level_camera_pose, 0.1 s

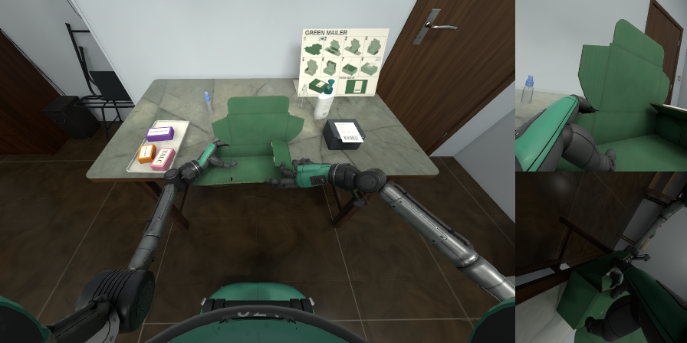R 124 440 367, -25 33 91, -88 32 -35, 96, tips 19 20 125, 27 143 97, 4 154 101, -10 83 121, -21 37 54. L -89 492 458, 88 41 24, -2 54 -84, 50, tips 16 -15 122, 21 -80 125, 4 -80 125, -12 -81 122, -28 -83 109. Base. Head 0 45. Camera 1282, 0 79 61, 100 0 0
R531610342475533591412532465096t500500500i500500500m500500500r500500500l500500500 L478623365588541524498554416050t500500500i500500500m500500500r500500500l500500500 B500500500 E500500

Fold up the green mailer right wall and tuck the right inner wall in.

R530612341498535594403522490096i500500499m500499502r499494502l500499501 L478625364587542524497555417061t487511498i501499501m500501500r500501500l500500499
